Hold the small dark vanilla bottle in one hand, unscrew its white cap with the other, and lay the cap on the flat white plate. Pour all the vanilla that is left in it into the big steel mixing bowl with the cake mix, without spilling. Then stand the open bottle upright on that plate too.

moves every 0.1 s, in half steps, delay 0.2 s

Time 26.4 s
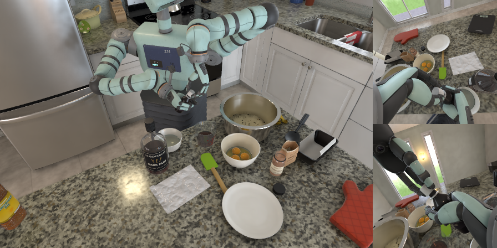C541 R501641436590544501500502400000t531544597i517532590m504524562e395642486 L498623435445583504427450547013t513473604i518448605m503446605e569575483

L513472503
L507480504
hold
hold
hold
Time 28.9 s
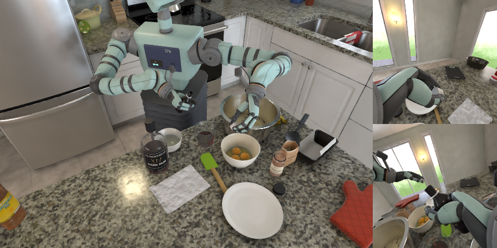C541 R501641436590544501500502400000t531544597i517532590m504524562e395642487 L533632390431569478471502596013t513473604i518448605m503446605e592624483

L535526438506510465500e460510437
L530528447507508464500
L527528452509508465500
L525532455509506465500
L521534457510504464500
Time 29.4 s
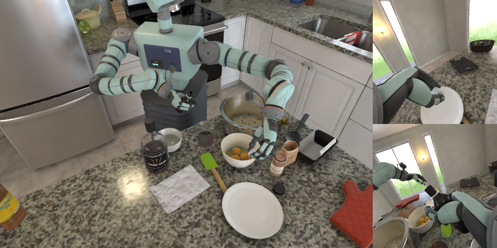C541 R501641436590544501500502400000t531544597i517532590m504524562e395642487 L544642372453588488485505599013t513473604i518447605m503446605e581627467

L520540462513504464500
L518548463511504465500
L517558467510504467500
L511568481508502475500
L506576492503500487500
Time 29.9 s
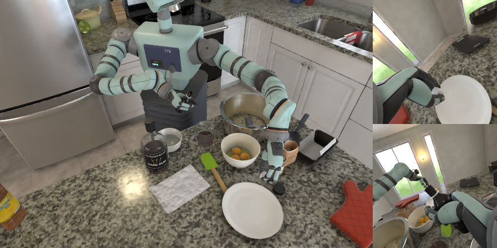C541 R501641436590544501500502400000t531544597i517532590m504524562e395642487 L550656360483599500492498600013t513473604i518447605m503446605e566630454

L506572500500498494500
L502564504t500491498i499505499m501504499
L500552506
L499544504t500490497
L499534504
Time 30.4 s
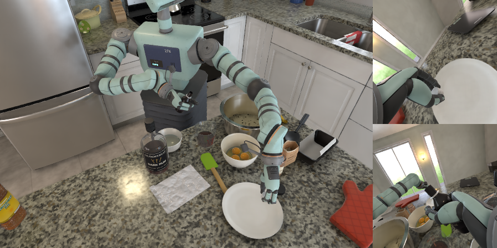C541 R501641436590544501500502400000t531544597i517532590m504524562e395642487 L552676358493600503492496600014t513473605i518447605m504445605e564638453

L497524503
L497512503
hold
hold
hold
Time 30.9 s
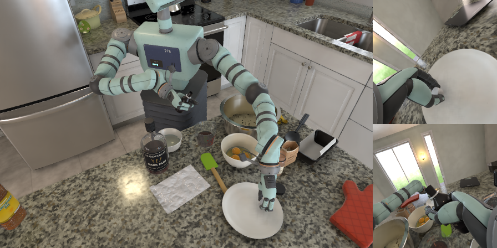C541 R501641436590544501500502400000t531544597i517532590m504524562e395642487 L552685358493600503492496600014t513473605i518447605m504445605e563641454

hold
hold
L499494504
L500492506
hold
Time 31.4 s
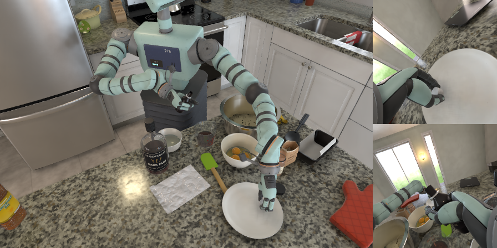C541 R501641436590544501500502400000t531544597i517532590m504524562e395642487 L552684358493600503492496600014t513473604i518447605m504445605e563641454

hold
L497496503
hold
L499500504
L499504504
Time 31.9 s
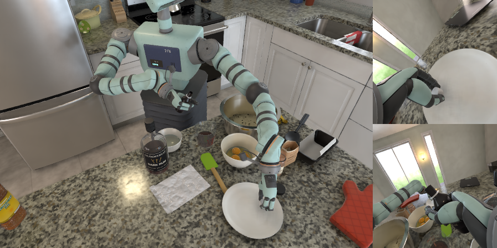C541 R501641436590544501500502400000t531544597i517532590m504524562e395642487 L552684358493600503492496600014t513473604i518447605m504445605e563641454

L499504504
L499504504
L499504504
L499504502
L499504502
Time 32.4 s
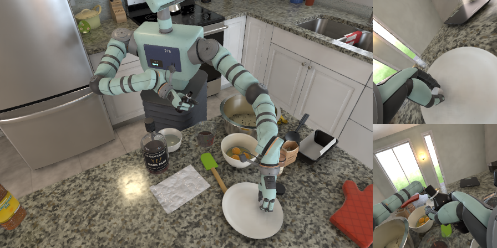C541 R501641436590544501500502400000t531544597i517532590m504524562e395642487 L552686358493600503492496600014t513473604i518447605m504445605e563642454

L499504504
hold
hold
Lt502491497
hold
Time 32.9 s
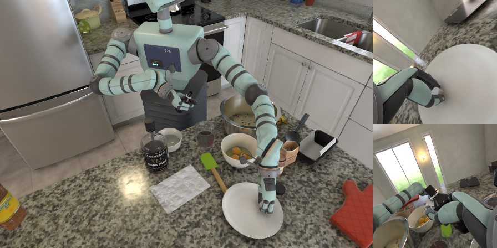C541 R501641436590544501500502400000t531544597i517532590m504524562e395642487 L552688358493600503492496600014t513473604i518447605m504445605e562642454

hold
hold
L497498503t500492498i499505499m500503499
Lt500497499i500502499m500501499
Lt500501500i500499500m500499500
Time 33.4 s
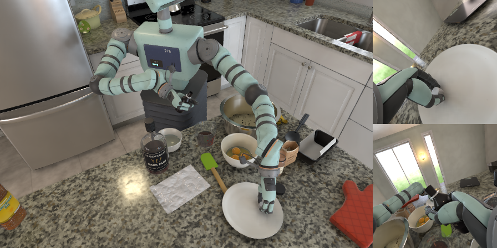C541 R501641436590544501500502400000t531544597i517532590m504524562e395642487 L552688358493600503492496600014t514473604i518447605m504446605e562642454

Lt500501500m500498500
Lt500501500i500498500m500498500
L499494504t500502500i500497500m500497500
L499480504t500506500i500495500m500495500
L499462504t500507500i500494500m500495500
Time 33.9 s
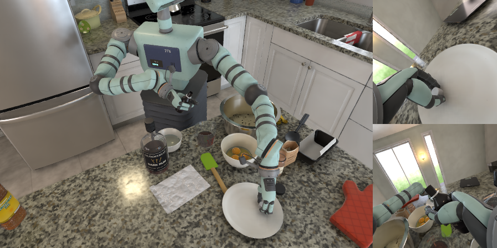C541 R501641436590544501500502400000t531544597i517532590m504524562e395642487 L552688358493600503492496600018t513475605i517445605m504443605e562642454

L499444504
R499496504 L498428506
R507496511506498500500e502488494 L495412512500502500500
R517498520513496498500e506478490 L494400519499504502500
R528500529518494494500e515484492 L487402536499506504500
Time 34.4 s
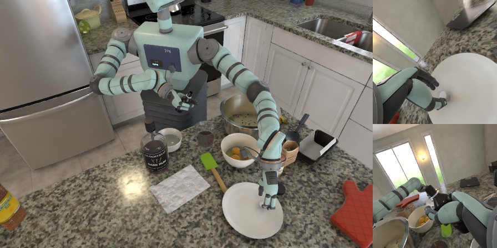C541 R501641437590544501500503400000t531544597i517532590m504524562e395641486 L552675358493600503492497600031t513482605i518439605m504438605e565636454

R537498540522492493500 L479408553498508506500
R545498546528490492500 L474416564498510509500
R551500551532488490500 L472422573498512509500
R552500553533486489500 L469424576498514509500
R550500553533488489500 L469426576498514509500
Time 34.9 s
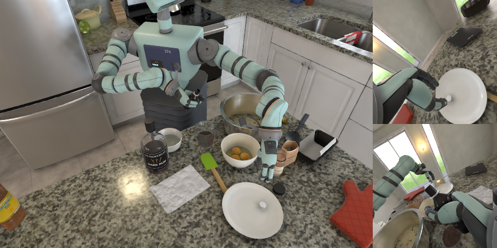C541 R511642446592536517508524403000t531544597i517532590m504524562e402640485 L547651370488599501499499600031t513482605i518438605m504438605e577626462

R548500552535488490500 L470430572499514510500e533450541
R549502550535486490500 L471434568499512510500
R549504550533488489500e541510501 L475440560498510509500
R549504550533488489500e537498497 L478450550499510507500
R548504549533488492500e535490496 L483460538500508506500
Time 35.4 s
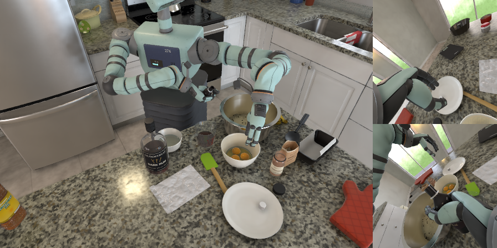C541 R526642460591518537523552418000t531544597i517532590m504524562e413643485 L539632389481598500511502599031t513482605i518438605m504438605e585612474

R546504547535488490500e537490500 L488470529499504504500
R546506545533488489500e537496503 L492484519
R545506543532488490500e540500505
R540506539529490491500e539506507 L499496504
R534506534525490492500e535510509
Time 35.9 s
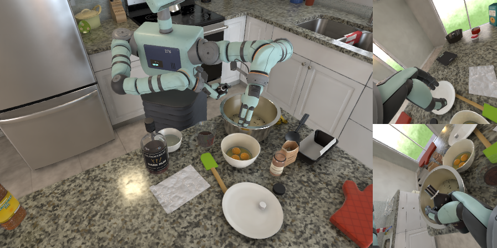C541 R539644473587495549538572442000t531544597i517532590m504524562e423642485 L535625397478598500515504599031t513482605i518438605m504438605e587607479

R525504526521492494500e529510509 L499496502500502500500
R517502520514496496500e522510508
R508500512507498498500e513506506 L499496504
hold
hold
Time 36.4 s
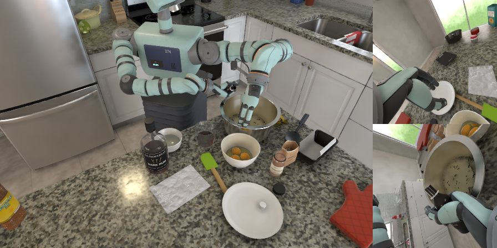C541 R547645480582479553545580460000t531544597i517532590m504524562e429644487 L536625396478597500516504599031t513482605i518438605m504438605e587607479

hold
hold
hold
R499496504506500500500
R499498507514502499500e503498500
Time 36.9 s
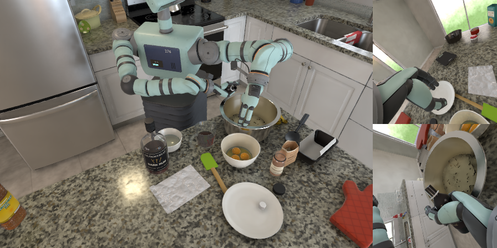C541 R547645480582479553546580461000t531544597i517532590m504524562e429644487 L536625397478597500516504599031t513482605i518438605m504438605e587607479

R499498507520502498500
R499498507524502500500e501496498
R500496506530504499500e503492497
R502496504533504499500
R502496504533504499500e504502501
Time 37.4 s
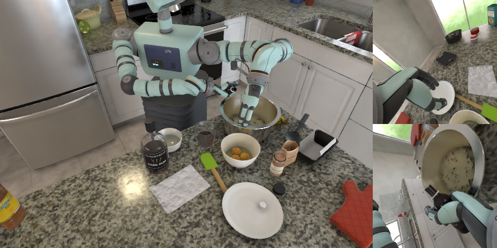C541 R547645481583470547546585474000t531544597i517532590m504524562e429643487 L536625397478597500516504599031t513482605i518438605m504438605e587607479

R500496503533504499500e501496498
R499494502533504499500
R499492502534504497500e503502503
R502492501531504498500e503496500
R500494500527504499500e503496500
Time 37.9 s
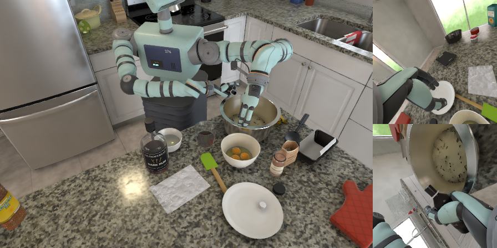C541 R548644480584456531547589501000t531544597i517532590m504524562e429644487 L536625397478597500516504599031t513482605i518438605m504438605e587607479

R500494500524502500500
R500492500523502498500e504498501
R500494497525504498500e503494497
R500494497525504498500
R500492497523504498500e503498500
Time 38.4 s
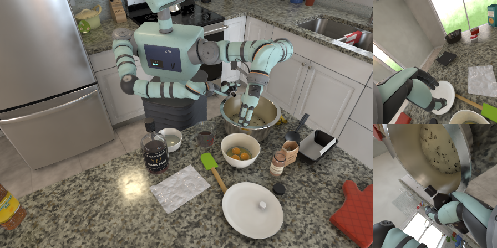C541 R548643479584448516548585522000t531544597i517532590m504524562e429643487 L536625397478597500516504599031t513482605i518438605m504438605e587607479

R500490497523504498500e503494500
R498492496525504498500e503496500
R498492496525502498500e504498501
R498492496524502497500e504500501
R500492494524504497500e504500501
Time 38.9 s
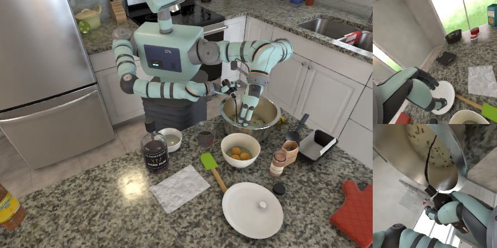C541 R549641476583445500551577540000t531544597i517532590m504524562e429642486 L536625397478597500516504599031t513482605i518438605m504438605e587607479

R498492493525504498500e503500500
R498492493525504498500e503498500
R498492493523504498500e504498501
R500490494523504498500e504498501
R500490494524504497500e504498501
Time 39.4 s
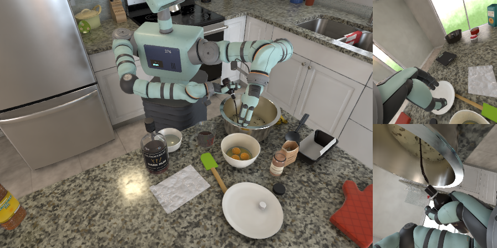C541 R549640473582445484554564555000t531544597i517532590m504524562e429642486 L536625397478597500516504599031t513482605i518438605m504438605e587607479

R498492493521504497500e503498500
R498494493517502499500e503498500
R498494496514502499500
hold
hold
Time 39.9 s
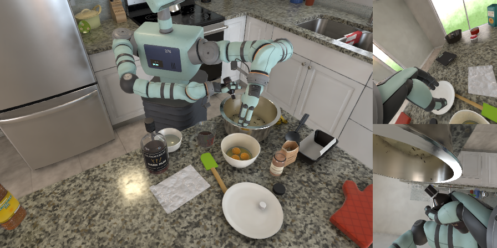C541 R549639470580448471557551564000t531544597i517532590m504524562e429642486 L536625397478597500516504599031t513482605i518438605m504438605e587607479

hold
hold
hold
hold
hold
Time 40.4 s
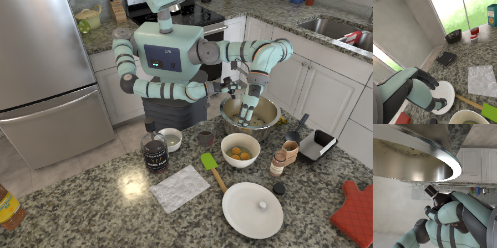C541 R549639470580448470557550565000t531544597i517532590m504524562e429642486 L536625397478597500516504599031t513482605i518438605m504438605e587607479

hold
hold
hold
hold
hold
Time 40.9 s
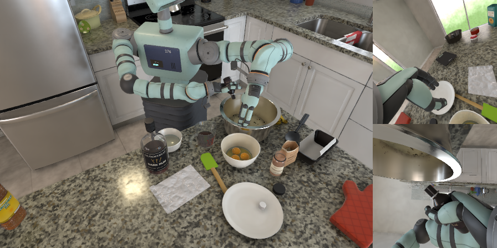C541 R549639470580448470557550565000t531544597i517532590m504524562e429642486 L536625397478597500516504599031t513482605i518438605m504438605e587607479

hold
hold
hold
hold
hold
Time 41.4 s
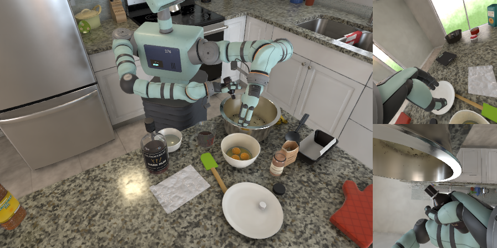C541 R549639470580448470557550565000t531544597i517532590m504524562e429642486 L536625397478597500516504599031t513482605i518438605m504438605e587607479

hold
hold
hold
hold
hold
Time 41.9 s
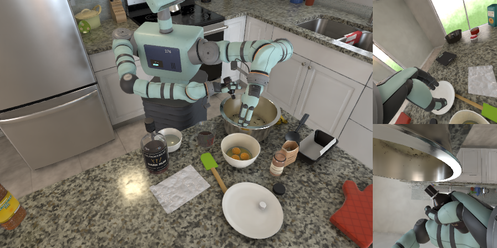C541 R549639470580448470557550565000t531544597i517532590m504524562e429642486 L536625397478597500516504599031t513482605i518438605m504438605e587607479

hold
hold
hold
hold
hold
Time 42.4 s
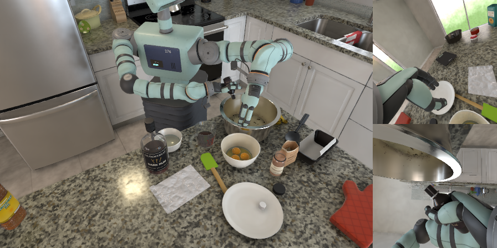C541 R549639470580448470557550565000t531544597i517532590m504524562e429642486 L536625397478597500516504599031t513482605i518438605m504438605e587607479

hold
hold
hold
hold
hold
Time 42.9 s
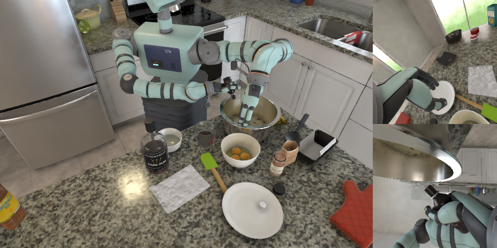C541 R549639470580448470557550565000t531544597i517532590m504524562e429642486 L536625397478597500516504599031t513482605i518438605m504438605e587607479

hold
hold
hold
hold
hold
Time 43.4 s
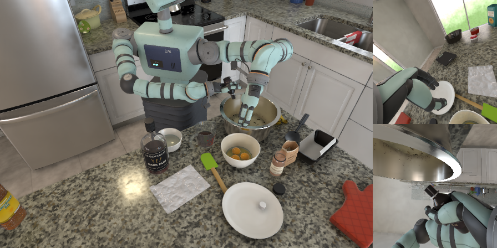C541 R549639470580448470557550565000t531544597i517532590m504524562e429642486 L536625397478597500516504599031t513482605i518438605m504438605e587607479

hold
hold
hold
hold
hold
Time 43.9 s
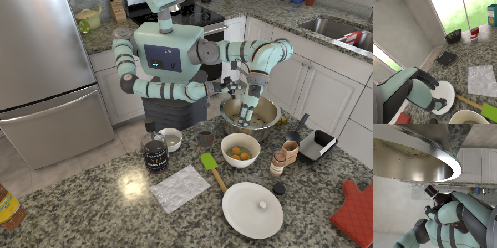C541 R549639470580448470557550565000t531544597i517532590m504524562e429642486 L536625397478597500516504599031t513482605i518438605m504438605e587607479

hold
hold
hold
hold
hold
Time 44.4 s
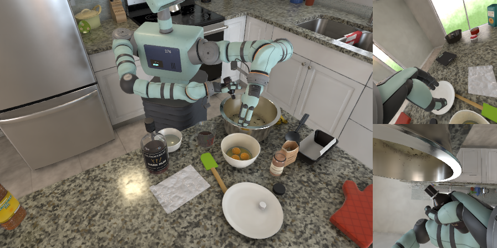C541 R549639470580448470557550565000t531544597i517532590m504524562e429642486 L536625397478597500516504599031t513482605i518438605m504438605e587607479

hold
hold
hold
hold
hold
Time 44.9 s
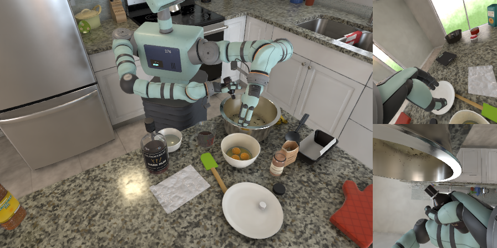C541 R549639470580448470557550565000t531544597i517532590m504524562e429642486 L536625397478597500516504599031t513482605i518438605m504438605e587607479

hold
hold
hold
hold
hold
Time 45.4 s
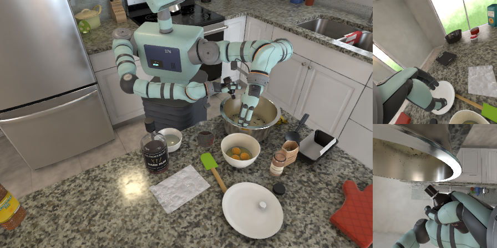C541 R549639470580448470557550565000t531544597i517532590m504524562e429642486 L536625397478597500516504599031t513482605i518438605m504438605e587607479

hold
hold
hold
hold
hold
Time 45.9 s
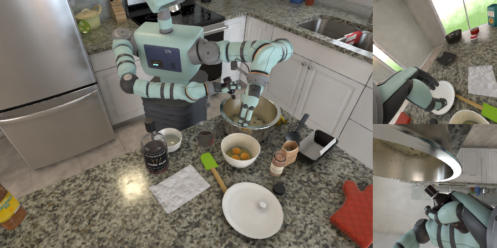C541 R549639470580448470557550565000t531544597i517532590m504524562e429642486 L536625397478597500516504599031t513482605i518438605m504438605e587607479

hold
hold
hold
hold
hold
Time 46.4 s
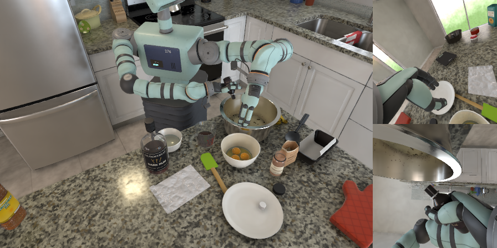C541 R549639470580448470557550565000t531544597i517532590m504524562e429642486 L536625397478597500516504599031t513482605i518438605m504438605e587607479

hold
hold
hold
hold
hold
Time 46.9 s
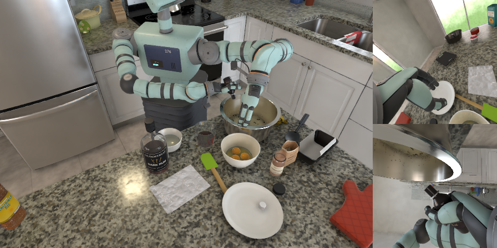C541 R549639470580448470557550565000t531544597i517532590m504524562e429642486 L536625397478597500516504599031t513482605i518438605m504438605e587607479

hold
hold
hold
hold
hold
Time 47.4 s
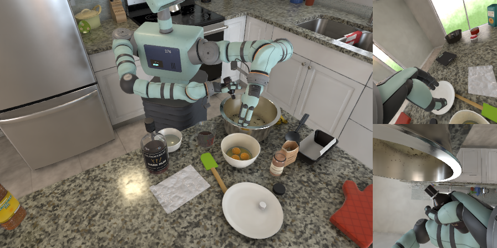C541 R549639470580448470557550565000t531544597i517532590m504524562e429642486 L536625397478597500516504599031t513482605i518438605m504438605e587607479

hold
hold
hold
hold
hold
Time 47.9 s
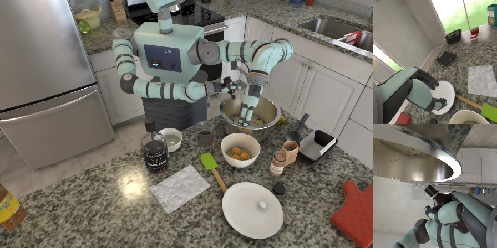C541 R549639470580448470557550565000t531544597i517532590m504524562e429642486 L536625397478597500516504599031t513482605i518438605m504438605e587607479

hold
hold
hold
hold
hold
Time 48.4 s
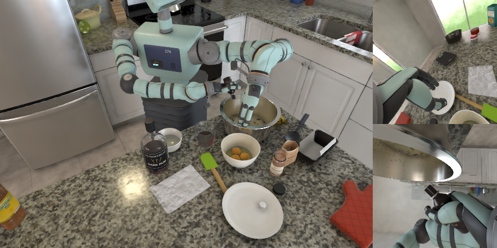C541 R549639470580448470557550565000t531544597i517532590m504524562e429642486 L536625397478597500516504599031t513482605i518438605m504438605e587607479

hold
hold
hold
hold
hold
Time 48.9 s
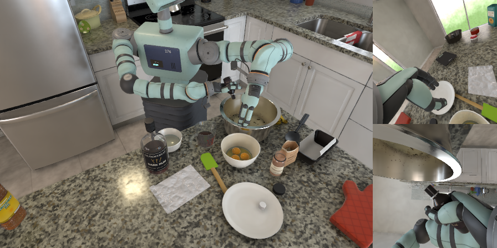C541 R549639470580448470557550565000t531544597i517532590m504524562e429642486 L536625397478597500516504599031t513482605i518438605m504438605e587607479

hold
hold
hold
hold
hold
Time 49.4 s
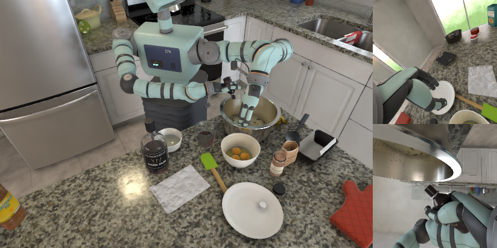C541 R549639470580448470557550565000t531544597i517532590m504524562e429642486 L536625397478597500516504599031t513482605i518438605m504438605e587607479

hold
hold
hold
hold
hold
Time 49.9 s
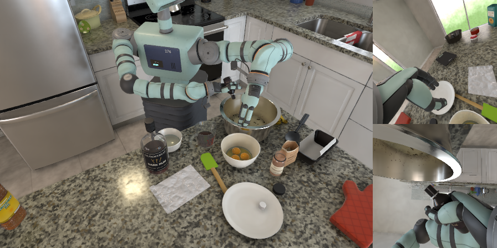C541 R549639470580448470557550565000t531544597i517532590m504524562e429642486 L536625397478597500516504599031t513482605i518438605m504438605e587607479

hold
hold
hold
hold
hold
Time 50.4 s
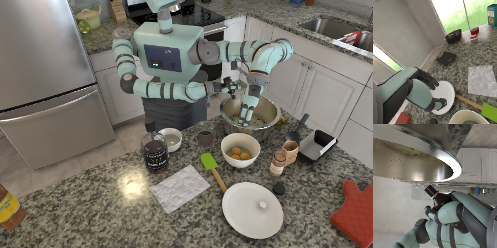C541 R549639470580448470557550565000t531544597i517532590m504524562e429642486 L536625397478597500516504599031t513482605i518438605m504438605e587607479

hold
hold
hold
hold
hold
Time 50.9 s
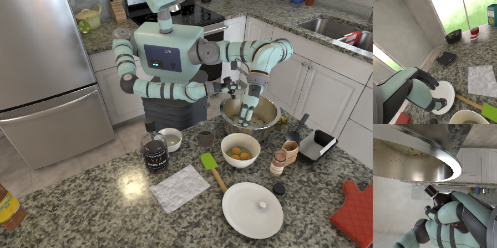C541 R549639470580448470557550565000t531544597i517532590m504524562e429642486 L536625397478597500516504599031t513482605i518438605m504438605e587607479

hold
hold
hold
hold
hold
